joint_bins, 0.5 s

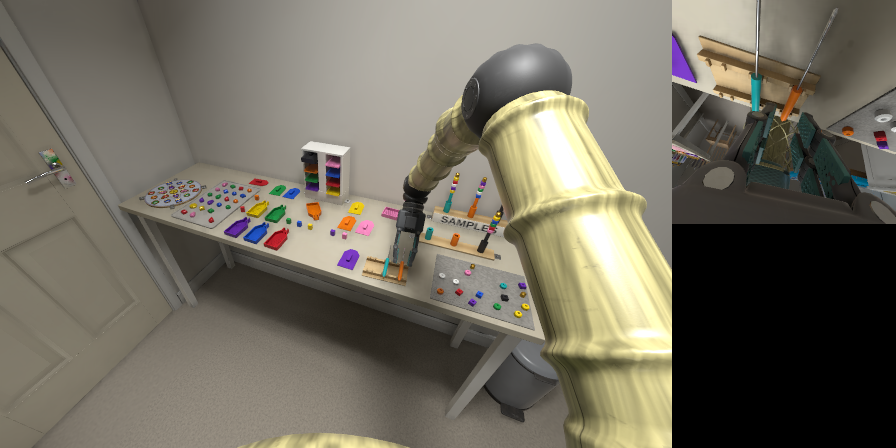R joints 121 -7 1 78 12 -81 9, 738 -113 866, -63 11 -77, -17 -99 0, 31. Torso joints 595. Camera 135 12 1456, 78 11 -62, 14 -99 0

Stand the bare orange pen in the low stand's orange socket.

123 128 128 126 128 132 128 71 128
